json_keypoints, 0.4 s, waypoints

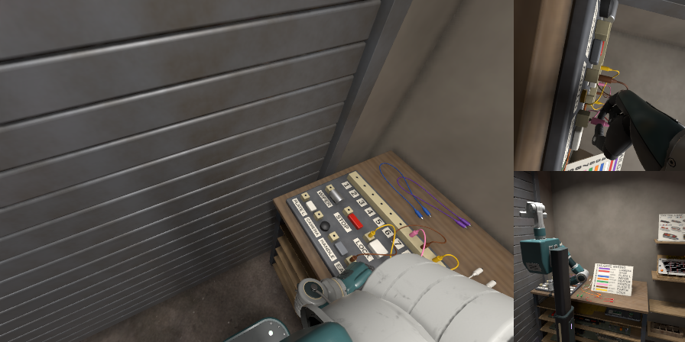R 83 -384 918, -65 -64 -41, 63 -75 17, 1, tips 16 35 106, 19 56 108, 6 46 63, -10 43 55, -22 42 51. Base. Head -25 52. Camera 117 -34 1593, 56 -26 -79, -42 -91 0
{"arm": {"points": [161.2, -307.1, 967.6, 76.8, -375.9, 916.1, 90.0, -391.7, 919.7], "thumb": [15.9, 34.9, 106.1], "index": [18.6, 56.0, 108.1], "middle": [6.4, 45.5, 62.8], "ring": [-10.5, 43.3, 55.5], "little": [-22.1, 42.0, 50.7]}, "base": [0.0, 0.0, 0.000], "head": [-0.437, 0.906]}

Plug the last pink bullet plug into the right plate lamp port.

{"arm": {"points": [160.1, -307.9, 957.5, 76.5, -377.2, 905.4, 89.1, -392.3, 909.1], "thumb": [20.6, 52.1, 95.9], "index": [22.0, 39.5, 97.4], "middle": [6.4, 44.7, 62.4], "ring": [-10.7, 43.6, 55.0], "little": [-21.4, 41.2, 51.6]}, "base": [-0.1, 0.0, 0.000], "head": [-0.436, 0.906]}
